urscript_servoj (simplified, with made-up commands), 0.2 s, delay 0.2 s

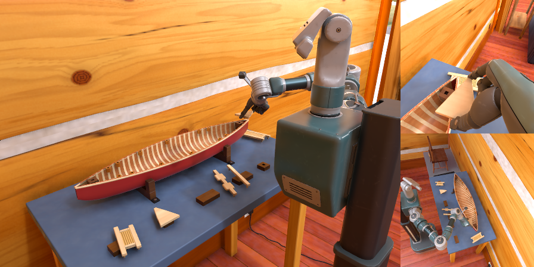R joints 108 65 -107 121 -131 96 -31, 550 -306 178, 56 7 -83, 12 -99 0, 56, tips 15 -1 125, 15 96 127, 6 45 63, -10 42 56, -22 41 51. Torso joints 664. Base. Camera -299 711 650, 69 -60 -40, -66 -75 -3
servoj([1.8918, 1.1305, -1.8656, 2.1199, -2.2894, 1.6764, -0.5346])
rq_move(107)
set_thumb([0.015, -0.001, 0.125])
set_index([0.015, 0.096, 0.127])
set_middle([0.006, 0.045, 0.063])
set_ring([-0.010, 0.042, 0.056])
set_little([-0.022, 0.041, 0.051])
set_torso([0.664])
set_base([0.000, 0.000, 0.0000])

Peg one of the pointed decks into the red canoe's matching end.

servoj([1.8459, 1.0745, -1.8746, 2.0780, -2.2914, 1.7326, -0.4212])
rq_move(147)
set_thumb([0.015, 0.013, 0.126])
set_index([0.015, 0.083, 0.128])
set_little([-0.021, 0.041, 0.052])
set_base([0.000, 0.000, 0.0002])
